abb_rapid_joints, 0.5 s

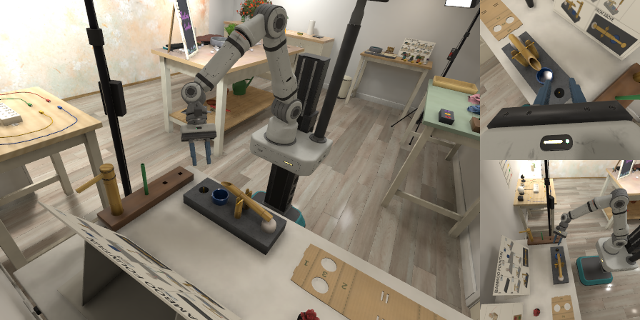R joints 17 23 111 56 48 69, 608 -25 167, 38 53 -76, 81 -58 0, 36. Torso joints 488. Base. Camera 1109 433 647, -70 -44 -56, -58 81 10
MoveAbsJ [17.1,22.7,110.5,56.3,47.9,68.7], vmax, fine, tool0;
g_MoveTo 35.7;
Set_torso [488.2];
Set_base [0.0,0.0,0.0];

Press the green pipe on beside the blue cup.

MoveAbsJ [24.3,30.3,102.3,61.5,40.8,74.5], vmax, fine, tool0;
Set_base [0.1,0.0,0.0];
